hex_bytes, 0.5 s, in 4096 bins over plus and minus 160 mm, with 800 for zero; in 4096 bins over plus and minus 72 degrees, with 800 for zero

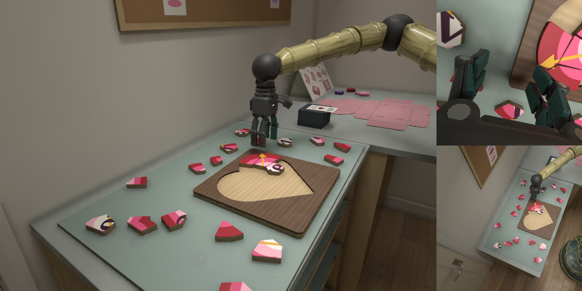R 141 347 843, 0 100 -1, -61 0 -79, 69. Camera 417, -2 40 92, 100 4 0

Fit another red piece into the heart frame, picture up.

5694E9857803801666616
